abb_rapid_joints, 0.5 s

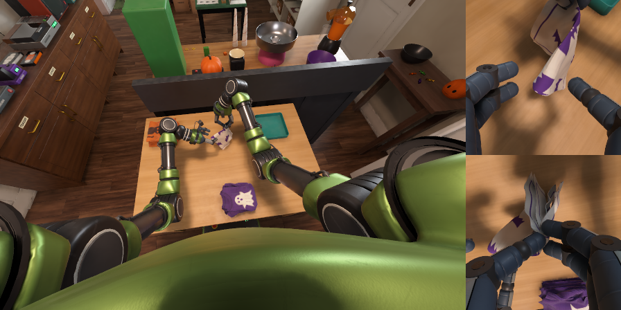R joints -12 31 79 37 -99 120, 614 -42 170, -10 -4 -99, -10 -99 5, 0, tips 0 -6 142, 12 7 145, -12 6 145. L joints -1 12 89 62 -108 38, 574 41 141, 39 -60 -70, -81 -59 5, 49, tips 0 34 145, 12 -33 147, -12 -33 147. Torso joints 677. Base. Camera 96 -9 862, 43 -6 -90, -15 -99 0
T_ROB_R: MoveAbsJ [-12.1,30.6,79.4,37.0,-99.2,119.8], vmax, fine, tool0;
T_ROB_R: g_MoveTo 0.0;
T_ROB_R: Set_thumb [0.0,-6.2,142.2];
T_ROB_R: Set_index [11.5,6.8,144.7];
T_ROB_R: Set_middle [-11.5,6.0,144.5];
T_ROB_L: MoveAbsJ [-0.6,12.4,89.4,61.9,-107.8,37.7], vmax, fine, tool0;
T_ROB_L: g_MoveTo 49.3;
T_ROB_L: Set_thumb [0.0,33.7,145.2];
T_ROB_L: Set_index [11.5,-32.7,146.8];
T_ROB_L: Set_middle [-11.5,-32.6,146.9];
Set_torso [677.2];
Set_base [0.0,0.0,0.0];

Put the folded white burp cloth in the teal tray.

T_ROB_R: Set_thumb [0.0,0.0,139.4];
T_ROB_R: Set_index [11.5,0.9,142.4];
T_ROB_R: Set_middle [-11.5,1.5,142.9];
T_ROB_L: MoveAbsJ [-2.9,11.6,88.2,61.2,-104.1,36.9], vmax, fine, tool0;
T_ROB_L: Set_thumb [0.0,33.5,145.3];
T_ROB_L: Set_index [11.5,-33.0,146.8];
T_ROB_L: Set_middle [-11.5,-32.3,146.9];
Set_base [0.1,0.0,0.0];
